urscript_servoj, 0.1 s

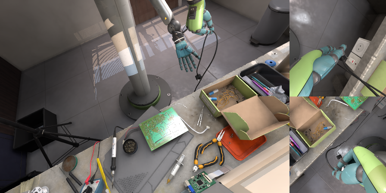R joints 66 -1 -108 89 46 -72 -157, 430 161 792, 34 65 -68, 7 -74 -67, 0, tips 16 43 124, 17 52 126, 7 45 63, -10 43 56, -22 42 51. L joints -21 6 -10 77 -142 11 -66, 372 153 582, 82 -56 -15, -6 -34 94, 31, tips 68 -88 87, 32 -129 110, 5 -138 116, -21 -130 111, -46 -109 96. Camera 651 -344 1150, -48 25 -84, 68 71 -18
servoj([1.1571, -0.0202, -1.8931, 1.5539, 0.8050, -1.2594, -2.7356]) # right
rq_move(255) # right
set_thumb([0.016, 0.043, 0.124]) # right
set_index([0.017, 0.052, 0.126]) # right
set_middle([0.007, 0.045, 0.063]) # right
set_ring([-0.010, 0.043, 0.056]) # right
set_little([-0.022, 0.042, 0.051]) # right
servoj([-0.3714, 0.1120, -0.1792, 1.3520, -2.4791, 0.1938, -1.1561]) # left
rq_move(173) # left
set_thumb([0.068, -0.088, 0.087]) # left
set_index([0.032, -0.129, 0.110]) # left
set_middle([0.005, -0.138, 0.116]) # left
set_ring([-0.021, -0.130, 0.111]) # left
set_little([-0.046, -0.109, 0.096]) # left

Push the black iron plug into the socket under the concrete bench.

set_thumb([0.019, 0.073, 0.109]) # right
set_index([0.023, 0.020, 0.108]) # right
set_ring([-0.011, 0.042, 0.056]) # right
servoj([-0.3534, 0.1511, -0.2178, 1.3280, -2.4380, 0.1633, -1.1539]) # left
set_thumb([0.069, -0.088, 0.086]) # left
set_index([0.031, -0.129, 0.110]) # left
set_little([-0.046, -0.110, 0.096]) # left
